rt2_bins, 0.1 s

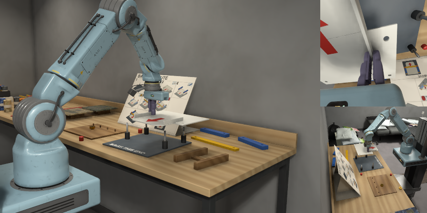R 582 95 143, -1 0 -100, 0 100 0, 4. Base. Camera -348 -861 379, 71 69 -16, 70 -71 1

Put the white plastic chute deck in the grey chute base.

0 129 144 127 128 128 130 255 128 128 128
